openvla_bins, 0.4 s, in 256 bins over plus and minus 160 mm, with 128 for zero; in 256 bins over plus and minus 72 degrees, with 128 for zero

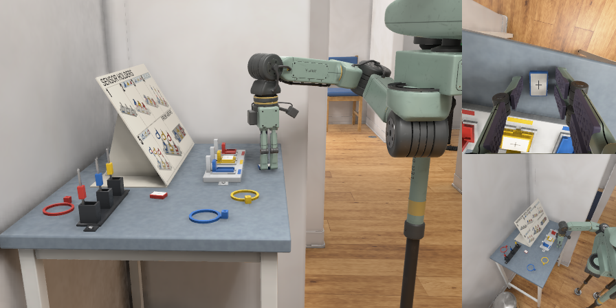R 95 16 1257, 3 97 26, 14 25 -96, 44. Base. Camera 369, -2 -97 -26

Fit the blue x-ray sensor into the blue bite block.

128 130 128 128 128 128 41 128 128 128
